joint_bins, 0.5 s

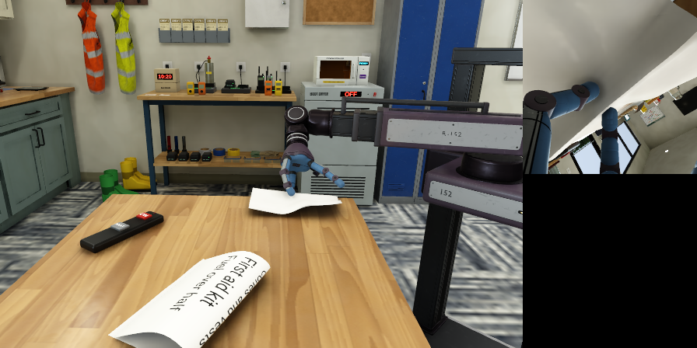R joints 60 40 40 51 -100 -114, 452 -317 906, 57 54 -61, 24 61 76, 86, tips 0 -21 147, 97 56 127, -17 10 147. Torso joints 577. Camera 1148 289 1260, -65 -69 -31, -73 68 1

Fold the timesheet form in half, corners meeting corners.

128 128 128 128 128 128 146 128 128 128 128 128 128 128 128 128 128
